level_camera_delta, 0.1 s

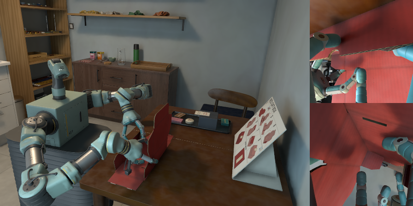R -5 576 880, 64 58 51, -62 -1 78, 71, tips 0 -45 147, 37 21 146, -38 22 146. L -59 560 1001, 39 79 -47, 42 30 86, 69, tips 0 43 144, 38 -20 144, -37 -21 144. Base. Camera 620, 1 34 94, 100 -4 0

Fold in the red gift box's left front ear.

R500514499498500500527t500502500i542510494m500500500 L509499509499509500498t500499500i498499500m500500500 B500500500
